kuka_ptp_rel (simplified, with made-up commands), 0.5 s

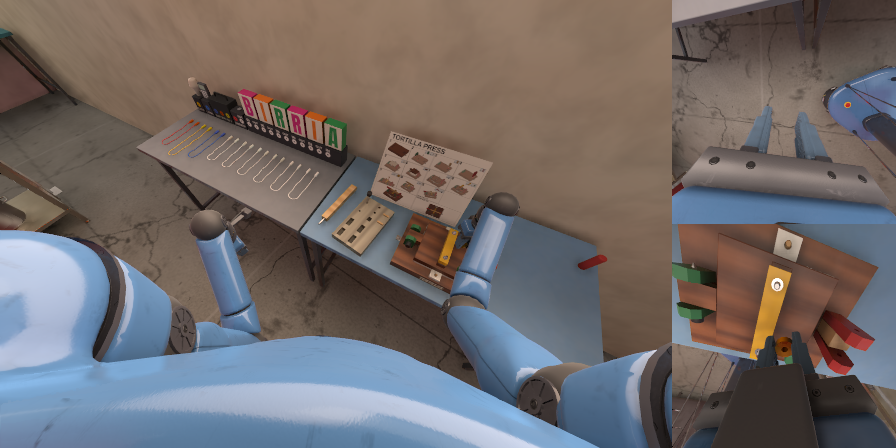R joints 20 23 87 -1 -110 -27, 538 -382 154, -1 -1 -100, 12 -99 1, 23. L joints 29 -4 130 0 -112 114, 382 382 198, 21 11 -97, -58 -79 -22, 34. Torso joints 808. Base. Camera 99 11 870, 53 8 -84, 16 -99 0

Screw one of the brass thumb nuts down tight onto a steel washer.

R: PTP_REL {A1 -3.19, A2 12.21, A3 -22.97, A4 0.05, A5 10.58, A6 1.83}
R: GRIP(0.0)
L: PTP_REL {A1 0.12, A2 -0.11, A3 0.18, A4 0.06, A5 -0.02, A6 -0.08}
